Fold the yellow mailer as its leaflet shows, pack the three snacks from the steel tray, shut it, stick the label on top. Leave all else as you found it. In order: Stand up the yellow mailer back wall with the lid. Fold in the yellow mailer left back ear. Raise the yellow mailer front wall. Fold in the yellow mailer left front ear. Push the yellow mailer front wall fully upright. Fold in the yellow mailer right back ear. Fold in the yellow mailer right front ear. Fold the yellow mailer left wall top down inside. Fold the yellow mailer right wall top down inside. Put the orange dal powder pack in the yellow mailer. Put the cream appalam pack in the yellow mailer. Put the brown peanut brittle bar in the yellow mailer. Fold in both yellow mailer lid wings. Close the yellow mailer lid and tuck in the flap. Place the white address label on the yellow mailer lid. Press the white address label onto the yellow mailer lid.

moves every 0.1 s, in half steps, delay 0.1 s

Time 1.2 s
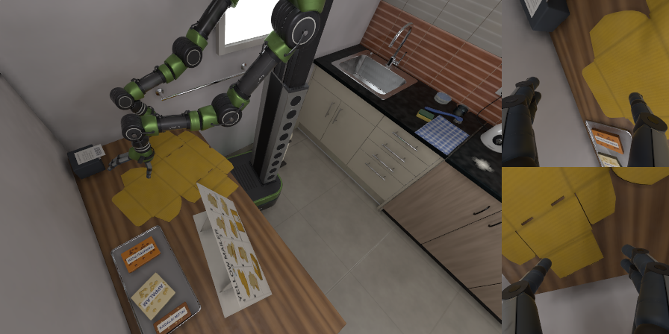C555 R397724448496600498411496454103t500440647i512560648m488560648e445642498 L397711382445581480581557511126t500575645i512426647m488426647e493656425

Ri500503499m500503499
hold
hold
R475504470482500514500 L504500525483530507500
R451506444468496528500 L509504548467558511500
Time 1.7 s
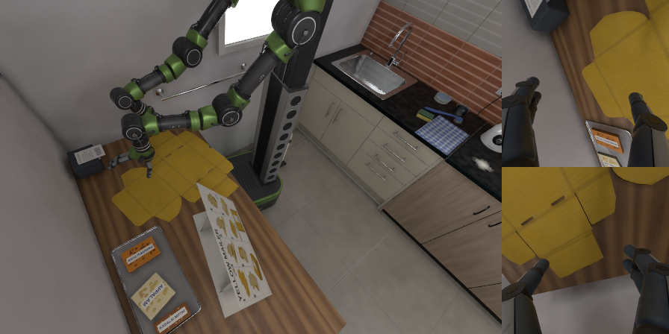C555 R397724448496600498411496454109t500436646i512563647m488563647e445642498 L397711382446581480581557511126t500575645i512426647m488426647e493656425

R437494442460476542500 L519512570453580512500
R442476463466454550500 L524516572448584510500
R452464485477438554500 L533522574447584506500
R463462494485430556500 L539528574446582503500
